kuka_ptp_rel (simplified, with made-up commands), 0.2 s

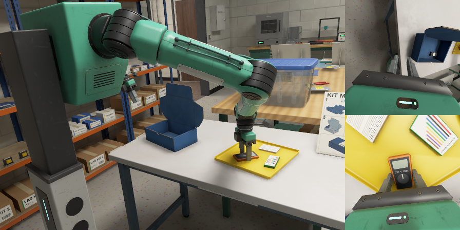R joints 52 52 -89 82 68 -59 75, 547 -384 19, 0 -1 -100, -62 -78 0, 55. L joints 75 66 -100 104 91 -49 27, 543 321 197, 13 -36 -93, -14 -93 34, 26. Torso joints 824. Base. Camera -438 -880 590, 70 65 -31, 65 -75 -9

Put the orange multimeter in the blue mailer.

R: PTP_REL {A1 1.70, A2 2.25, A3 0.96, A4 4.75, A5 0.02, A6 -3.15, A7 1.68}
R: GRIP(45.5)
L: PTP_REL {A1 0.00, A2 0.07, A3 -0.01, A4 0.09, A5 -0.04, A6 0.03, A7 0.02}
